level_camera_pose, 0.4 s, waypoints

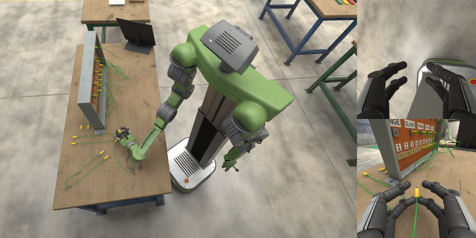R -298 1210 568, -60 32 74, 78 0 63, 22, tips 18 -19 146, 18 19 147, -18 9 143, -18 -9 143. L 547 1541 450, 28 96 8, -75 27 -60, 40, tips 18 28 147, 18 -28 147, -18 -28 147, -18 28 147. Base. Camera 2112, 7 87 49, 100 -8 0
R425802392440532574578500563022t500500500i500500500m500500500r500500500 L637885362528596508425527440040t500500500i500500500m500500500r500500500 B500500500

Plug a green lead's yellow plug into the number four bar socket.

R425800392440531574578500563022m500484492r500516492 B500501500
